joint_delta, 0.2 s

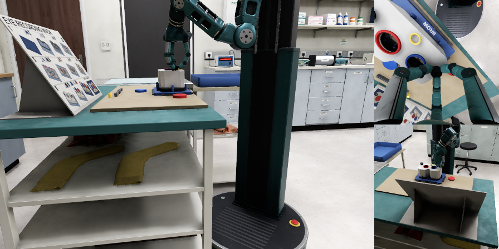R joints 44 2 125 -42 -110 -123, 245 -251 987, 1 0 -100, 52 86 0, 20, tips 0 -19 151, 16 9 151, -16 9 151. Torso joints 797. Base. Camera 1046 402 1014, -77 -58 -26, -60 80 -1

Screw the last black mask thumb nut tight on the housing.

R507479523542559419501t500499500i500500500m499500500 B500500500
